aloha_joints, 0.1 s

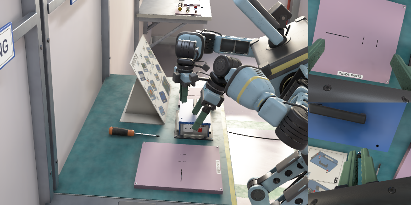R joints 125 4 -80 84 -87 101 -123, 482 48 124, 0 -1 -100, -41 91 -1, 8. L joints 146 79 -90 132 -90 90 53, 435 346 186, 43 1 -90, 0 -100 -1, 110. Torso joints 350. Base. Camera 482 1750 877, 6 -91 -41, -100 -8 3
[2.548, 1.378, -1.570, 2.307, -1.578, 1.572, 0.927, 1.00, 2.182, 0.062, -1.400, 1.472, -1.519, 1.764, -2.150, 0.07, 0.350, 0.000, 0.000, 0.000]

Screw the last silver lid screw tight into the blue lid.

[2.548, 1.378, -1.570, 2.308, -1.577, 1.572, 0.928, 1.00, 2.167, -0.028, -1.418, 1.378, -1.553, 1.737, -2.415, 0.00, 0.350, 0.000, 0.000, 0.000]
